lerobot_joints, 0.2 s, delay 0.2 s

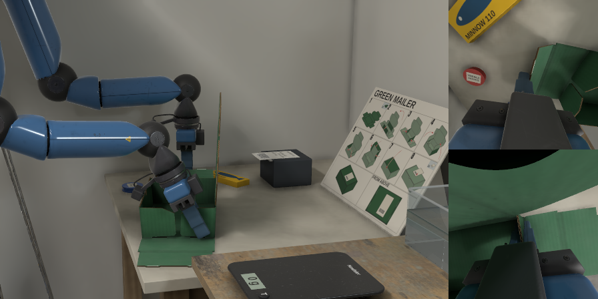R joints -17 -1 86 -12 -60 27, 507 -128 871, 46 -5 -89, -12 -99 0, 7. L joints 2 10 82 0 -92 -8, 498 235 898, 0 1 -100, -11 -99 -1, 0. Torso joints 830. Base. Camera 396 -1513 1379, 11 97 -23, 99 -11 0
{"right_j1.pos": -16.8, "right_j2.pos": -1.3, "right_j3.pos": 86.5, "right_j4.pos": -12.1, "right_j5.pos": -60.4, "right_j6.pos": 27.1, "right_grip.pos": 7, "left_j1.pos": 2.3, "left_j2.pos": 10.3, "left_j3.pos": 81.9, "left_j4.pos": -0.4, "left_j5.pos": -92.2, "left_j6.pos": -8.5, "left_grip.pos": 0, "t1.pos": 830.5, "forward.pos": 0.0, "left.pos": 0.0, "turn_left.pos": 0.0}

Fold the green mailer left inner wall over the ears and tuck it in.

{"right_j1.pos": -16.7, "right_j2.pos": -0.6, "right_j3.pos": 84.8, "right_j4.pos": -11.3, "right_j5.pos": -60.3, "right_j6.pos": 26.3, "right_grip.pos": 0, "left_j1.pos": -3.4, "left_j2.pos": 5.7, "left_j3.pos": 93.9, "left_j4.pos": 0.1, "left_j5.pos": -93.7, "left_j6.pos": -2.8, "left_grip.pos": 0, "t1.pos": 829.5, "forward.pos": 0.0, "left.pos": 0.0, "turn_left.pos": 0.0}
